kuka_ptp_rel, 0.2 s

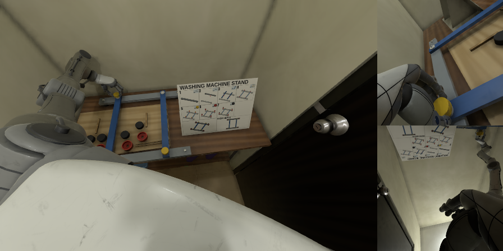R joints -59 13 -19 94 -10 101 -120, 80 -290 192, 44 -35 82, 52 85 9, 104, tips 9 -10 133, 25 112 135, 7 113 135, -11 113 131. L joints 29 60 -4 35 92 -83 -91, 522 708 81, 1 1 -100, -62 79 0, 28, tips 15 -28 134, 26 -72 136, 7 -73 135, -12 -47 60. Torso joints 854. Base. Camera 115 27 718, 49 20 -85, 38 -93 0

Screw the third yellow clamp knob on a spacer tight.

L: PTP_REL {A1 0.26, A2 -0.04, A3 -0.08, A4 -0.40, A5 -0.02, A6 -0.19, A7 -0.30}
L: GRIP(13.1)
L: SET_index({index_x -0.3, index_y 1.0, index_z -0.4})
